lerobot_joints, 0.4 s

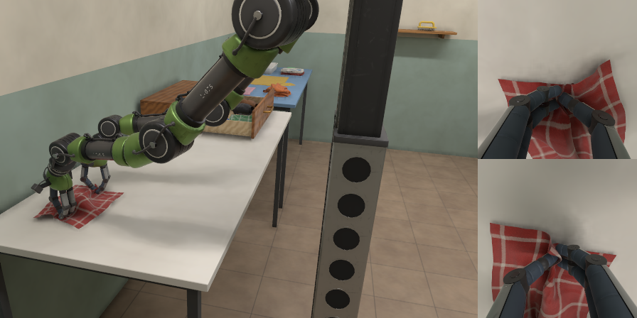R joints -10 33 51 8 -43 168, 711 -102 17, 1 0 -100, -95 -31 -1, 0, tips 0 -8 146, 12 6 147, -12 5 147. L joints -12 35 46 7 -43 169, 712 79 17, -2 1 -100, 94 -33 -2, 0, tips 0 10 145, 12 -3 145, -12 -2 146. Torso joints 674. Base. Camera -42 1012 642, 21 -91 -37, -97 -23 3
{"right_j1.pos": -9.8, "right_j2.pos": 32.5, "right_j3.pos": 50.6, "right_j4.pos": 7.5, "right_j5.pos": -43.2, "right_j6.pos": 168.3, "right_grip.pos": 0, "right_thumb_x.pos": 0.0, "right_thumb_y.pos": -8.1, "right_thumb_z.pos": 145.6, "right_index_x.pos": 11.5, "right_index_y.pos": 5.9, "right_index_z.pos": 146.9, "right_middle_x.pos": -11.5, "right_middle_y.pos": 5.3, "right_middle_z.pos": 147.0, "left_j1.pos": -11.9, "left_j2.pos": 35.1, "left_j3.pos": 46.3, "left_j4.pos": 7.0, "left_j5.pos": -42.8, "left_j6.pos": 168.8, "left_grip.pos": 0, "left_thumb_x.pos": 0.0, "left_thumb_y.pos": 10.4, "left_thumb_z.pos": 144.6, "left_index_x.pos": 11.5, "left_index_y.pos": -2.5, "left_index_z.pos": 145.2, "left_middle_x.pos": -11.5, "left_middle_y.pos": -1.5, "left_middle_z.pos": 146.5, "t1.pos": 674.0, "forward.pos": 0.0, "left.pos": 0.0, "turn_left.pos": 0.0}

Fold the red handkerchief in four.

{"right_j1.pos": -9.1, "right_j2.pos": 30.4, "right_j3.pos": 59.9, "right_j4.pos": 10.3, "right_j5.pos": -50.9, "right_j6.pos": 164.3, "right_grip.pos": 0, "right_thumb_x.pos": 0.0, "right_thumb_y.pos": 3.6, "right_thumb_z.pos": 140.2, "right_index_x.pos": 11.5, "right_index_y.pos": -2.2, "right_index_z.pos": 143.6, "right_middle_x.pos": -11.5, "right_middle_y.pos": -3.4, "right_middle_z.pos": 143.6, "left_j1.pos": -11.7, "left_j2.pos": 30.8, "left_j3.pos": 59.1, "left_j4.pos": 7.7, "left_j5.pos": -49.5, "left_j6.pos": 167.3, "left_grip.pos": 0, "left_thumb_x.pos": 0.0, "left_thumb_y.pos": 0.2, "left_thumb_z.pos": 140.2, "left_index_x.pos": 11.5, "left_index_y.pos": 3.2, "left_index_z.pos": 142.6, "left_middle_x.pos": -11.5, "left_middle_y.pos": 7.1, "left_middle_z.pos": 141.9, "t1.pos": 673.9, "forward.pos": 0.0, "left.pos": -0.1, "turn_left.pos": 0.0}
